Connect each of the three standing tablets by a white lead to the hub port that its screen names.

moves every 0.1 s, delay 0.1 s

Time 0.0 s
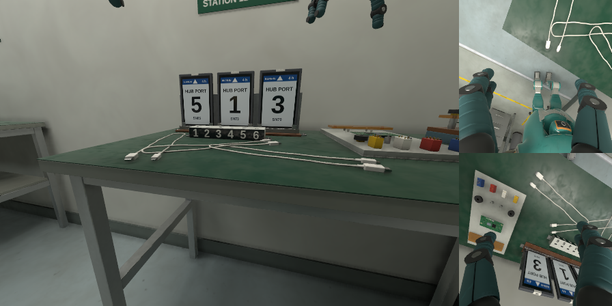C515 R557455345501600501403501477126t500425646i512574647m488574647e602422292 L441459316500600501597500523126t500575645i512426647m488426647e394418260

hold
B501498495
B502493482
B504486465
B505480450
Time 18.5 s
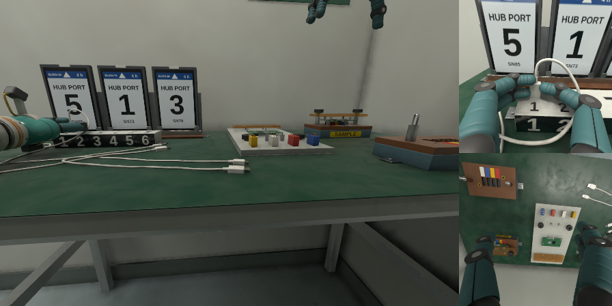C515 R559459350500600501403501477126t500425646i512574647m488574647e605426297 L396512370490500599599502510008t500514629i512493630m488486631e373470257

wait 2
L501509498
L500505499
L500502500498500500500
L500499500
hold
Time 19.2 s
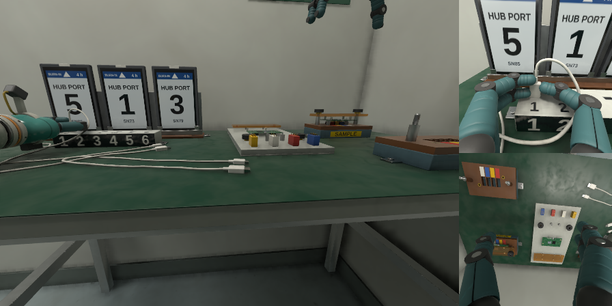C515 R559459350500600501403501477126t500425646i512574647m488574647e605426296 L396512370490502599599502510008t500514629i512493630m488486631e373469257

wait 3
L500500500t500476482m500522486
L500501500t500482488i500513491m500516490
Lt500496495i500499497m500504496
Lt500506500i500489500m500495499
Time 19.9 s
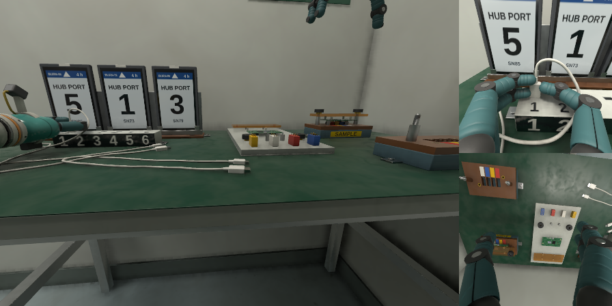C515 R559458350500600501403501477126t500425646i512574647m488574647e605426296 L396512370490502599599502510008t500514630i512493630m488486631e373469257

Lt500508500i500487500m500493499
Lt500508502i500486502m500494500
L500500498t500504501i500492501
L501499495t500501500i500498500m500499500
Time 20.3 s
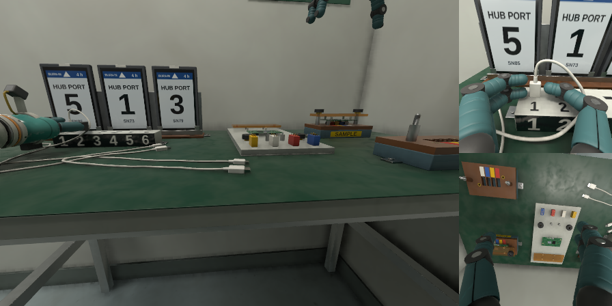C515 R559458350501600501403501477126t500425646i512574647m488574647e605426296 L396512370490502599599502510025t500522630i512479630m488480630e373469257

L501498490i500501500
L502497485t500499500i500502500
L502495480e495491489
L502493477
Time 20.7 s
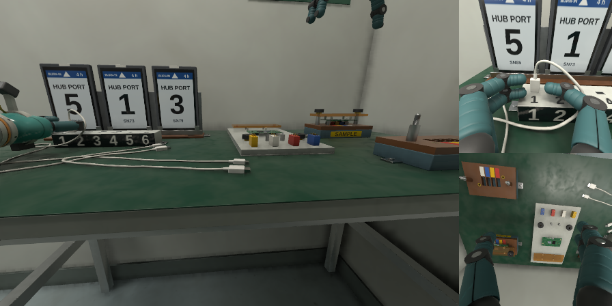C515 R559458350500600501403501477126t500425646i512574647m488574647e605426296 L397511365490502599599502510025t500522630i512479630m488479630e372468254

L502495484
hold
L500500500
hold
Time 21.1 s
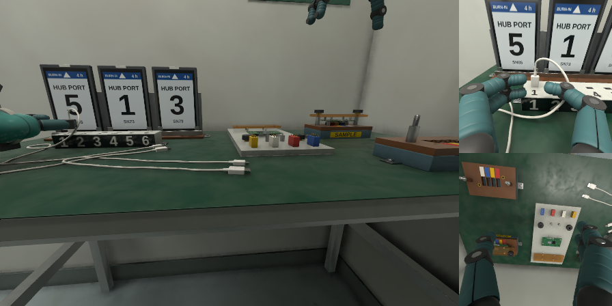C515 R559459350501600501403501477126t500425646i512574647m488574647e605426296 L398510359490502599599502510025t500521630i512480630m488479630e370465250

L501498499500501501500
L503489495500503505500
L506481492499506511500
L510479491498510519500
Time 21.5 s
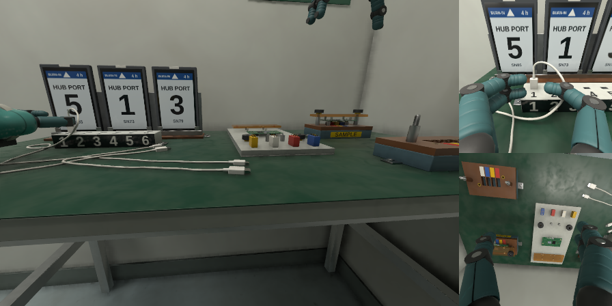C515 R559459350500600501403501477126t500425646i512574647m488574647e605426296 L399507358493502600599507507025t500521630i512480630m488479630e370464248

L514481492497512525500
L516485493497513529500
L517489495498513529500
L517492496498513529500
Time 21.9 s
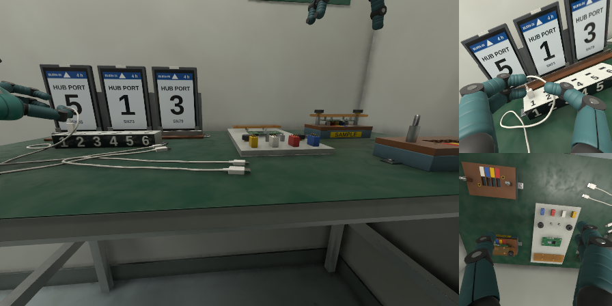C515 R559459350500600501403501477126t500425646i512574647m488574647e605426296 L405499354509506599589544489025t500521630i512480630m488479630e368458241

L517494496499513530500
L517494497499513529500
L518496498499513529500e503488500
L518497498500514529500e504487502
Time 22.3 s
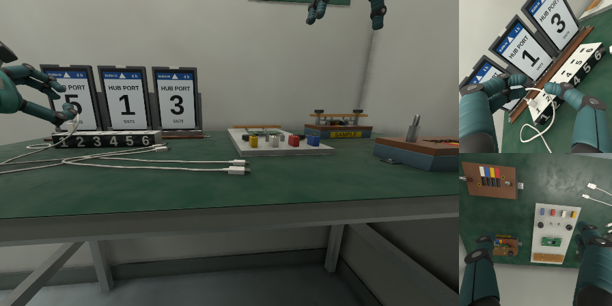C515 R559459350501600501403501477126t500425646i512574647m488574647e605426296 L413497353523515596559577474025t500521630i512480630m488479630e368453239

L518498498500515528500e504486502
L517497499499516527500
L518498500498517527500
L518500500498519526500
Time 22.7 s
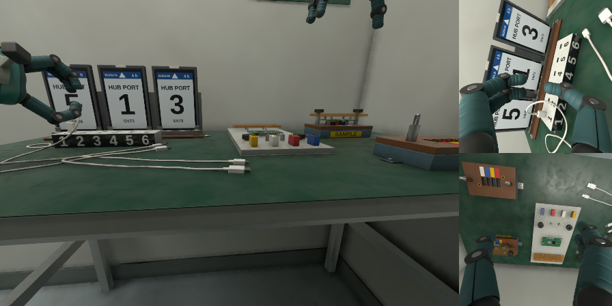C515 R559458350501600501403501477126t500425646i512574647m488574647e605426296 L421496352536528589515592465025t500521630i512480630m488479630e370447240

L517500500499520525500
L517501500499521524500
L517501500499522523500
L516502501499522522500
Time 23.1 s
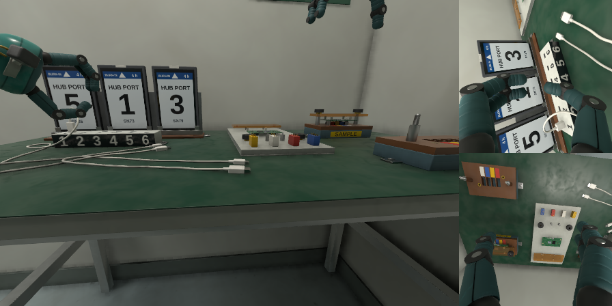C515 R559459350501600501403501477126t500425646i512574647m488574647e605426296 L429496351547545576469589466025t500521630i512480630m488479630e373441244

L516502501499523522500
L517502501499524521500e509500520
L516503501499525521500e512496522
L516503501500525520500
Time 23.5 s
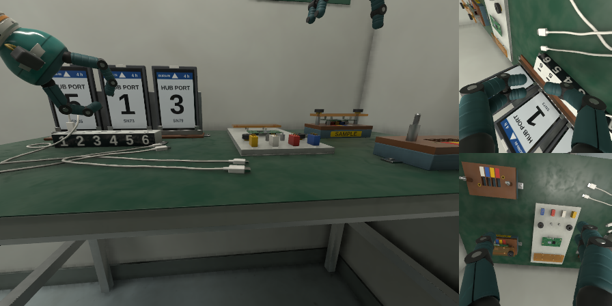C515 R559459350501600501403501477126t500425646i512574647m488574647e605426296 L436498351553562557433573483025t500521630i512480630m488479630e375442250

L516504501501525520500
L516505501501524520500
L516505501501524519500
L516506501501525520500e523493526
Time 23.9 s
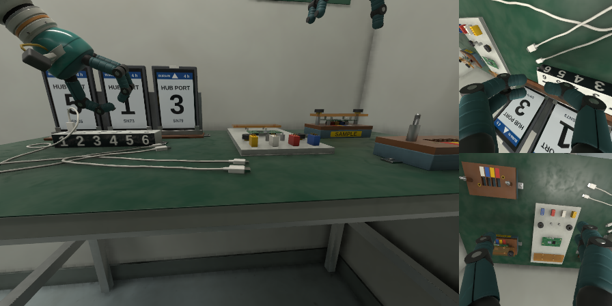C515 R559459350501600501403501477126t500425646i512574647m488574647e605426296 L443500351550578539414549513025t500521630i512480630m488479630e381441261

L516507501500525520500e526491526
L516506501500525520500e528492526
L516507501499525520500e529495525
L515510501498524520500e532496525
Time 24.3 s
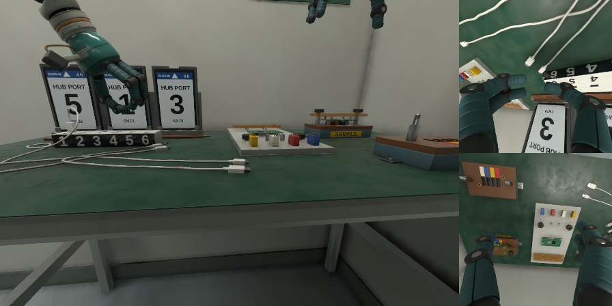C515 R559459350501600501403501477126t500425646i512574647m488574647e605426296 L450503351536591522414523547025t500521630i512480630m488479630e392438272

L516511502498524520500e535497525
L515514501496525520500e538500525
L514516501494523519500e540504525
L511519501494517515500e534508521
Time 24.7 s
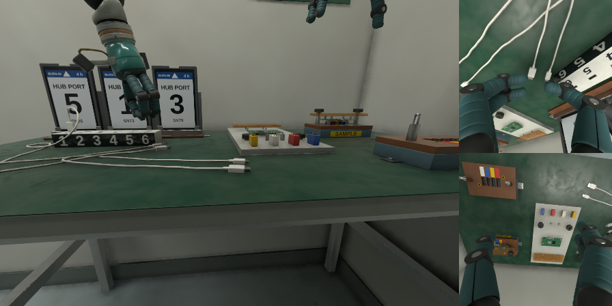C515 R559458350501600501403501477126t500425646i512574647m488574647e605426296 L455508351513599508434503575025t500521630i512480630m488479630e407437283

L508519501495511510500e525508514
L504513500497505505500
hold
hold
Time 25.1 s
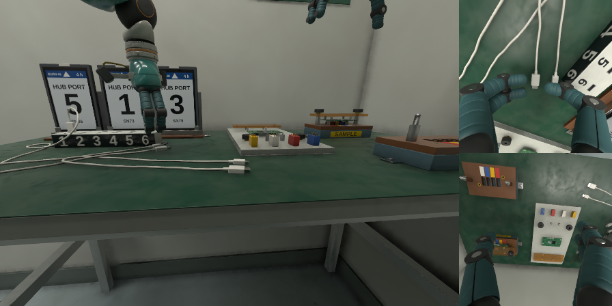C515 R559459350501600501403501477126t500425646i512574647m488574647e605426296 L458515351501600501445500583025t500521630i512480630m488479630e418441289

hold
L503515503505501502500
L506528505508502505500
L506527502506501504500
L503516500
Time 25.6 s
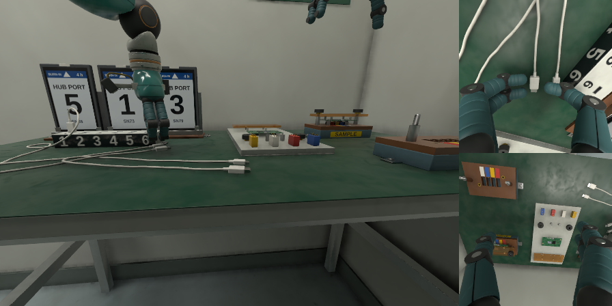C515 R559459350501600501403501477126t500425646i512574647m488574647e605426296 L459521352497600507446493584025t500521630i512480630m488479630e419442290

L500510499
L501506498
L504503494498502499500
L506502492495504497500i500499501
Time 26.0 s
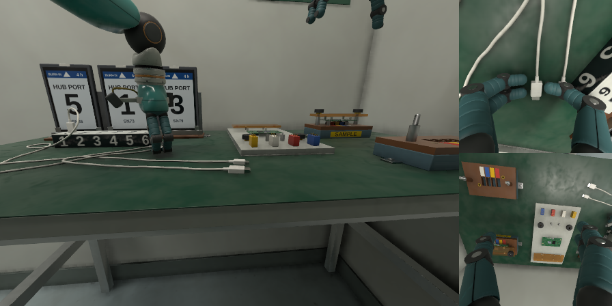C515 R559459350501600501403501477126t500425646i512574647m488574647e605426296 L460526352496600509446490583024t500521630i512480630m488480630e419444291

L504502494494504496500e500504501
L501503498495504497500i500498501m500499501
L499505501
L498507502t500501500
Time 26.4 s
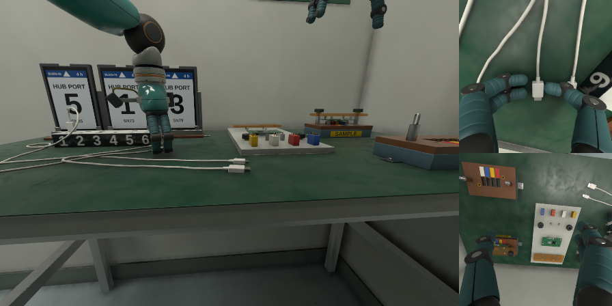C515 R560458350501600501403501477126t500425646i512574647m488574647e605426296 L462526350501600502450498587024t500521629i512481630m488480630e419445291

L498507502499500500500i500498502
Li500498502
Lt500502501
L498507501
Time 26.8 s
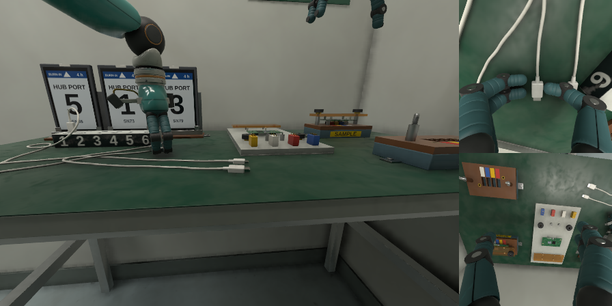C515 R559458350500600501403501477126t500425646i512574647m488574647e605426297 L461526350501600501451500587024t500520629i512480630m488479630e419446292

hold
Lt500503502i500498503
L497504502m500501502
L496502502
L496504502
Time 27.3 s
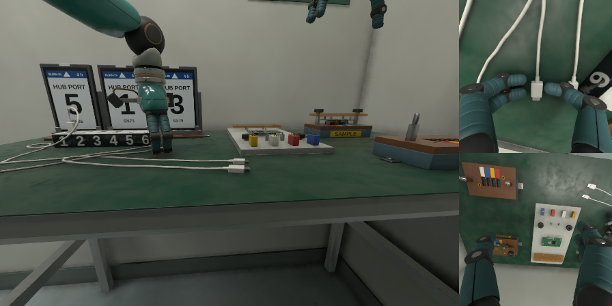C515 R559458350500600501403501477126t500425646i512574647m488574647e605426297 L461526351501600501451500587026t500522630i512479631m488479631e419446292

L497506501t500497500i500504501m500505500
Lt500495500i500505500m500506500
Li500506500
Lt500496500i500505500m500505500
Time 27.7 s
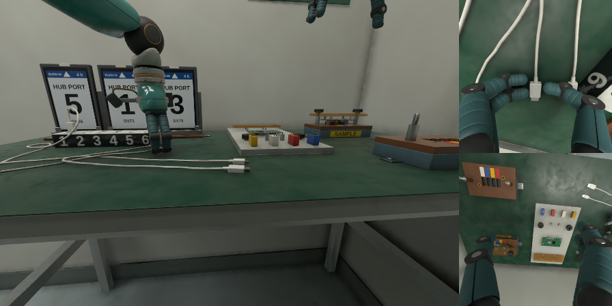C515 R559458350500600501403501477126t500425646i512574647m488574647e605426297 L461526351501600501451500587020t500519630i512481630m488484631e419447292

Li500505500m500505500
Lt500497500i500505500m500502500
Lt500502500m500499500
Lt500503500i500504500
